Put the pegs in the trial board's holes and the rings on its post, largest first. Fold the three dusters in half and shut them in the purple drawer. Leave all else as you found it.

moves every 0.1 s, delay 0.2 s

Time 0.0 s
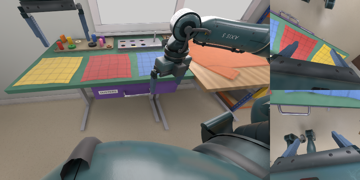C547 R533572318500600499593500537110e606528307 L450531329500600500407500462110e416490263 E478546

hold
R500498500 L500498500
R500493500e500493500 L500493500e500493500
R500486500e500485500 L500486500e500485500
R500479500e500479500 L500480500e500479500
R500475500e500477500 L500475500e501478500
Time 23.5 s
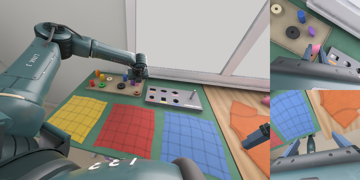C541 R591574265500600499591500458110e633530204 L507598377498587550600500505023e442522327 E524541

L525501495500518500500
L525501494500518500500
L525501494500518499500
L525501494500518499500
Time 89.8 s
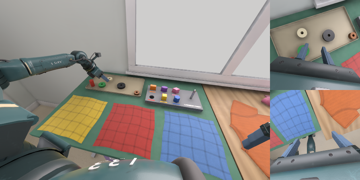C541 R591573265500600499591500458110e633530204 L451598387538585536570500428045e393539304 E524541

L456501507500485501500
L463502505500488501500
L472501504500490501500
L483501502500494501500
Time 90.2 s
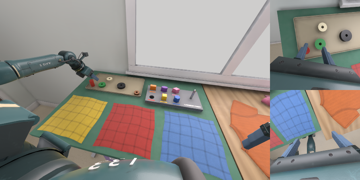C541 R591573265500600499591500458110e633530204 L432599390527586543584500446048e389539298 E524541

L492500501500497500500
hold
L499500501
hold
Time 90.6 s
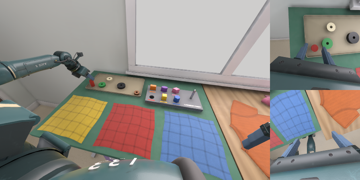C541 R591573265500600499591500458110e633530204 L426599391523586545588501453048e387539296 E524541

hold
L501503500
L501506500500500500497
L501511501
L501516502
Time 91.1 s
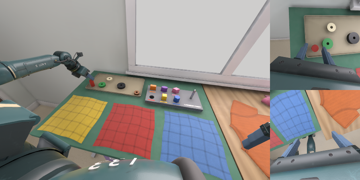C541 R591573265500600499591500458110e633530204 L426599391523586545588501453048e388540296 E524541

L501519502
L501518501
L500514500
L500508500
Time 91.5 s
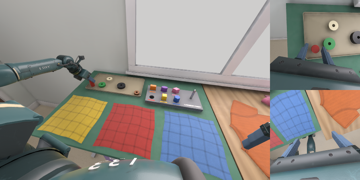C541 R591573265500600499591500458110e633530204 L426605392523586544588500453045e389540298 E524541

L500504500
hold
hold
hold
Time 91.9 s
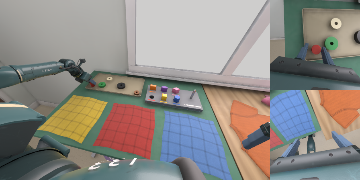C541 R591573265500600499591500458110e633530204 L426609392523586545588501453045e389541299 E524541

L500500500500500500460
L500500500500500500460
L500500500500500500460
L500500500500500500467
hold
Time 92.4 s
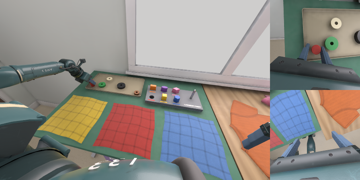C541 R591573265500600499591500458110e633530204 L426610392523586545588501453032e389541299 E524541

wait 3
L500497500
L500494500
L501486500
L503480499
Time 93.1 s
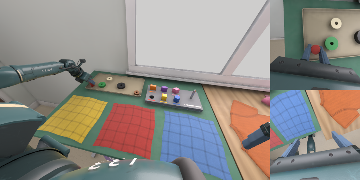C541 R591573265500600499591500458110e633530204 L426609392523586544588501453027e389541299 E524541

L507475497
L513475493
L523481489
L533489485
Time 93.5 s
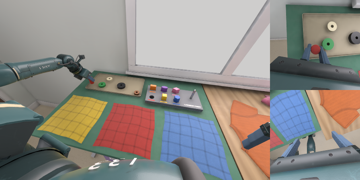C541 R591573265500600499591500458110e633530204 L427602391523586545588501453027e388540297 E524541

L539496483
L542499481
L544501480
L543502480
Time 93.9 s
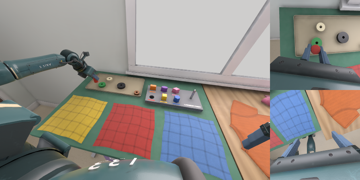C541 R591573265500600499591500458110e633530204 L439596386523586545588501453027e388539297 E524541

L543502480
L544502480
L544502480
L544501480
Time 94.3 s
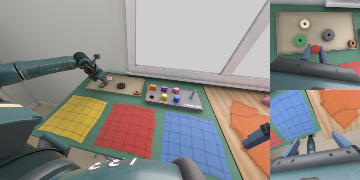C541 R591573265500600499591500458110e633530204 L458597377523586544588501453027e391540300 E524541

L544501480
L543501480
L543502480
L543502480
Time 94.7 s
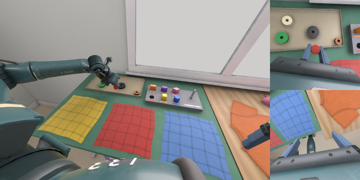C541 R591573265500600499591500458110e633530204 L476597369523587544588500453027e397541308 E524541

L543502480
L543501480
L544501480
L543501481
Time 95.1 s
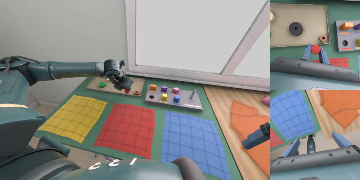C541 R591573265500600499591500458110e633530204 L494598360523587544588500453027e408543316 E524541

L542501481
L540501482
L533501485
L526501488
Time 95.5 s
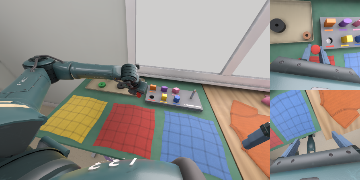C541 R591573265500600499591500458110e633530204 L512599351523587544588500453027e423545324 E524541

L516501492
L509500496
Le510461503
Le508460503
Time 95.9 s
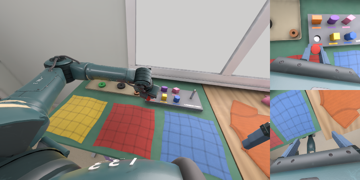C541 R591573265500600499591500458110e633530204 L523599346523587544588500453027e435547327 E524541

L500500500
Le507461503
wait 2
L501500501
L501501503
L503502506
L505503510
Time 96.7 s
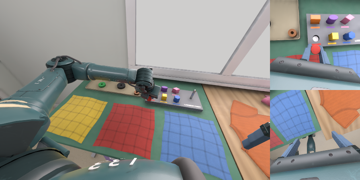C541 R591573265500600499591500458110e633530204 L524599346523587544588500453027e436547328 E524541

L508504515
L509505519
L509505517
L507504513
